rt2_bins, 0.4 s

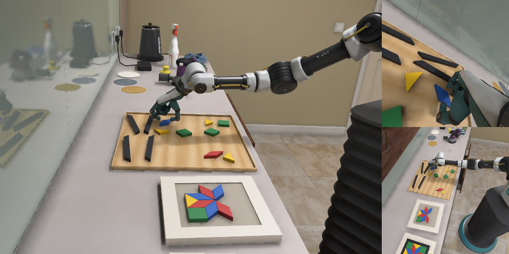R 453 -690 17, 0 0 -100, 71 -71 0, 23, tips 16 20 106, 16 73 108, 6 44 74, -10 41 66, -21 39 59. Base. Camera 1147 436 548, -54 -75 -38, -82 57 6

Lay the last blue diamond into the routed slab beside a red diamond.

0 128 128 120 128 128 128 194 128 128 128 128 128 128 128 128 128 128 128 128 128 128 128 128 128 128
